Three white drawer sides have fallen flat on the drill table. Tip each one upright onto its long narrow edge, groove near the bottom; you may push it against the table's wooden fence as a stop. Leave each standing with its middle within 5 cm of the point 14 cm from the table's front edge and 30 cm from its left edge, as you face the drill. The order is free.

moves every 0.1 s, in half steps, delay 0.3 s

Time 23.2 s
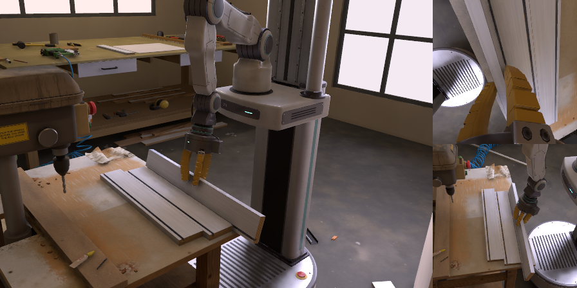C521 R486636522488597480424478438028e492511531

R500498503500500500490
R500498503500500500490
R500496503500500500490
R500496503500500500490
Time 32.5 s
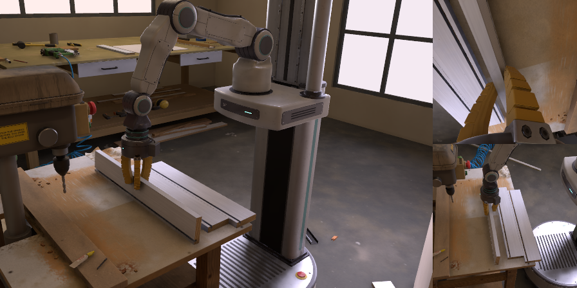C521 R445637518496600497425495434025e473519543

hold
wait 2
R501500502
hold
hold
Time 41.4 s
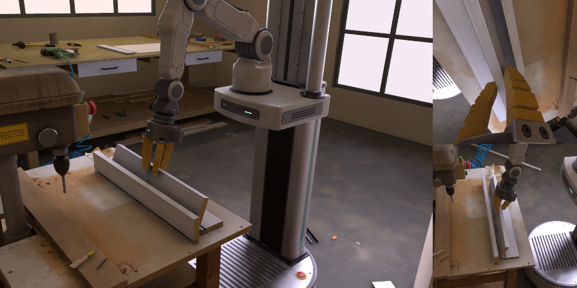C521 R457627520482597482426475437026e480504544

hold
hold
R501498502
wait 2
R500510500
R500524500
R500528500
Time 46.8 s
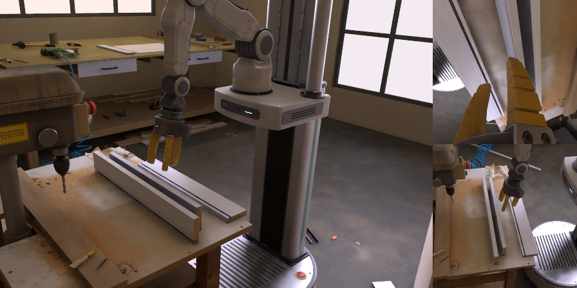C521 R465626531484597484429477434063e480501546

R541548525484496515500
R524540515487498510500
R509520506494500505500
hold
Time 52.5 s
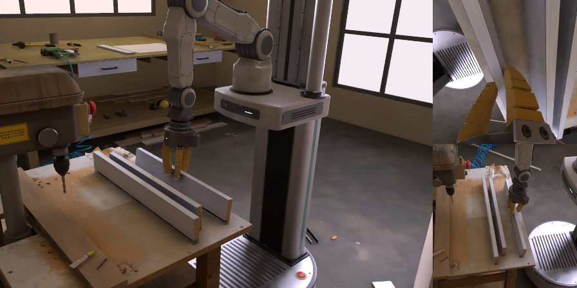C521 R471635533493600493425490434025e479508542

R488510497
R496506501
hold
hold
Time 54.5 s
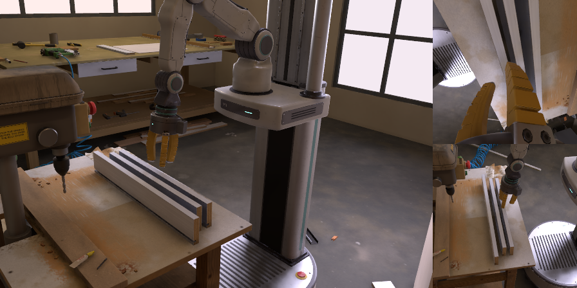C521 R462623531488599489426484435046e480498549

R514456515483500518500
R511462512486500515500
R506474508490500510500
R502490503
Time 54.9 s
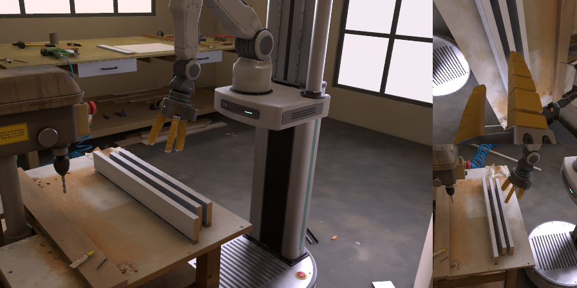C521 R465612534474593476430464438080e485489553

R498498501498500501500
hold
hold
hold
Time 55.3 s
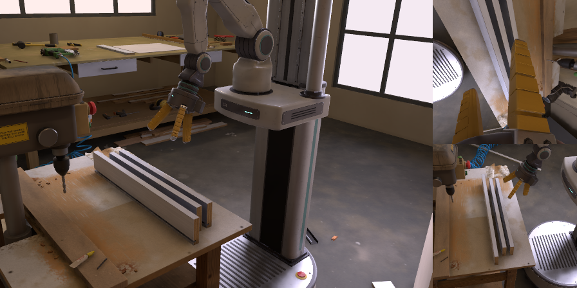C521 R467606536467589469433455441101e487486555

hold
R498502501
hold
hold
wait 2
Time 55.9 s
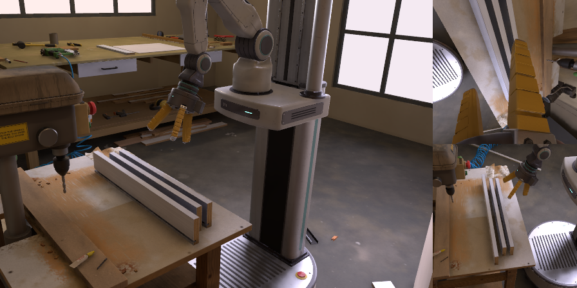C521 R467607536467589469433454441101e487486555

hold
hold
hold
hold
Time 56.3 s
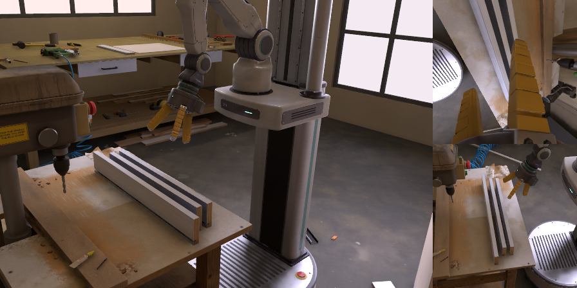C521 R467607536467589469433454441101e486486555

hold
hold
hold
hold
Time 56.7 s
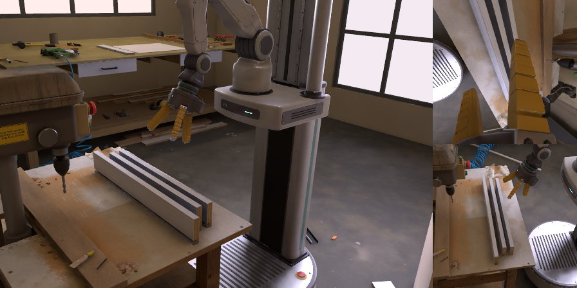C521 R467607536467589468433454441101e487486555

done
